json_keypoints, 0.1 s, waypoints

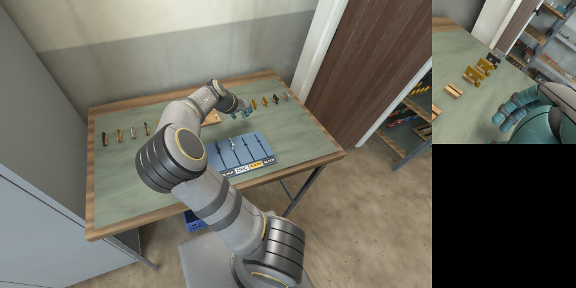R 515 -128 67, 22 -8 -97, -2 -100 8, 20, tips 13 23 105, 20 56 105, 6 56 105. Base. Camera 11 135 623, 58 -20 -79, -32 -95 0
{"arm": {"points": [489.1, -118.1, 184.0, 515.8, -107.7, 65.7, 515.2, -147.7, 68.9], "thumb": [12.8, 22.9, 104.6], "index": [20.5, 55.5, 105.0], "middle": [5.8, 55.7, 105.2]}, "base": [0.0, 0.0, 0.000]}

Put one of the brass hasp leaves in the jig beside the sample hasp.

{"arm": {"points": [548.9, -189.7, 178.2, 572.5, -181.7, 59.1, 571.5, -221.8, 63.0], "thumb": [12.8, 22.6, 104.6], "index": [20.5, 55.6, 105.0], "middle": [5.7, 55.8, 105.2]}, "base": [0.1, -0.5, 0.000]}
